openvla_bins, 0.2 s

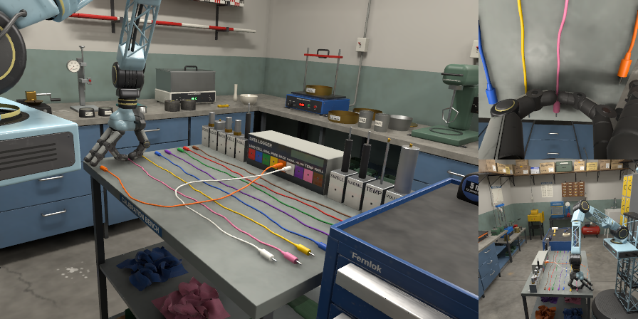R -377 -1 1245, -8 96 27, -75 12 -65, 0, tips 0 -15 158, 30 124 157, 0 9 161, -30 121 160. Base. Camera 1242, 6 -95 -29

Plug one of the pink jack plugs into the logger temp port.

128 125 127 128 128 128 0 128 131 127 128 123 132 128 125 126 128 124 131 128 128 128
